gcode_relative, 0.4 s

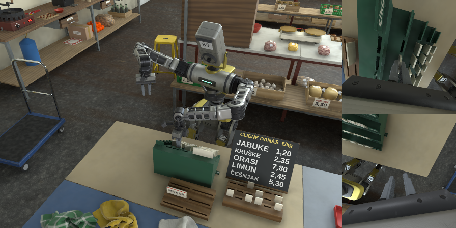R 371 -269 374, 1 0 -100, 69 -73 1, 24. L 470 34 190, 0 0 -100, -97 -25 0, 5. Base. Camera 1429 650 1235, -66 -46 -59, -57 82 0

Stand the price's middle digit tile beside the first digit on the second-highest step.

T2 G91 G1 X0.0 Y0.0 Z0.0 A0.0 B0.0 C0.0 S23.9
